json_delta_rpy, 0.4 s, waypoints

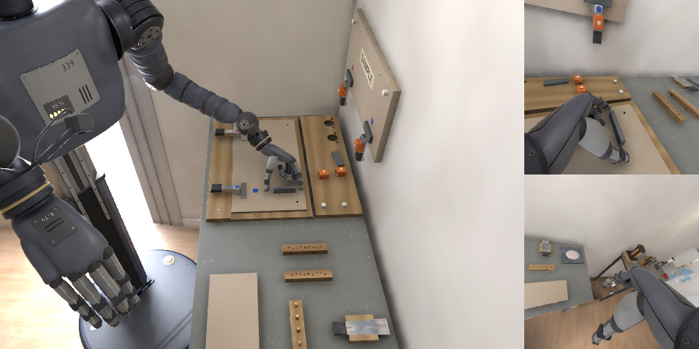R 504 -192 1302, 0 0 -100, 100 0 0, 96, tips 15 -12 123, 21 106 124, 4 106 125, -13 107 122, -28 104 102. L 382 393 895, 47 -53 -70, -75 -66 0, 59, tips 15 4 125, 15 -97 125, 7 -44 74, -10 -40 65, -22 -40 57. Base. Camera 847 -263 1783, -44 53 -72, 77 63 -1

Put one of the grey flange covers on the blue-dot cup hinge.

{"right": {"position": {"x": -0.1, "y": -0.1, "z": 0.0}}, "left": {"position": {"x": 1.4, "y": -2.4, "z": 0.6}, "rotation": {"roll": 9.0, "pitch": 8.1, "yaw": 0.3}, "grip": 0.61, "thumb": {"thumb_x": 0.1, "thumb_y": 0.0, "thumb_z": 0.0}, "index": {"index_x": 0.0, "index_y": 0.4, "index_z": 0.0}, "middle": {"middle_x": 0.0, "middle_y": 0.3, "middle_z": 0.7}, "ring": {"ring_x": 0.0, "ring_y": 0.0, "ring_z": 1.1}, "little": {"little_x": 0.0, "little_y": 0.0, "little_z": 1.7}}}
